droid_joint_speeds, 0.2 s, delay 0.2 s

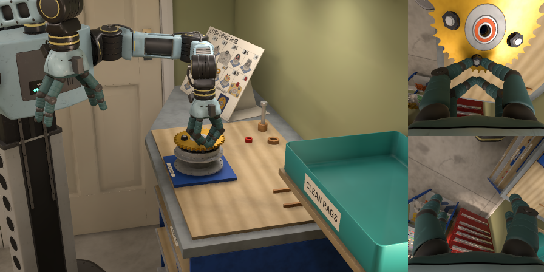R joints 132 17 -126 50 -47 101 114, 561 -192 372, 0 0 -100, 0 100 0, 112, tips 19 -66 131, 19 66 131, -19 66 131, -19 -66 131. L joints 81 56 -78 100 -96 92 117, 503 256 134, 6 -2 -100, 28 96 0, 11, tips 19 15 130, 19 -12 131, -19 -5 128, -19 6 128. Torso joints 719. Base. Camera 1507 -717 785, -66 63 -41, 69 72 0

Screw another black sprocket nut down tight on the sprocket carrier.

[0.00, 0.00, 0.00, -0.01, 0.00, 0.00, 0.00, 0.00, 0.000, 0.000, 0.000, 0.000, 0.000, 0.000, 0.000, 0.000, 0.000, 0.000, 0.000, 0.000, -0.01, 0.01, 0.01, 0.00, 0.15, 0.07, -2.13, 1.00, 0.000, 0.000, 0.000, 0.000, 0.000, 0.000, 0.000, 0.000, 0.000, 0.000, 0.000, 0.000, 0.000, 0.000, 0.000, 0.00]
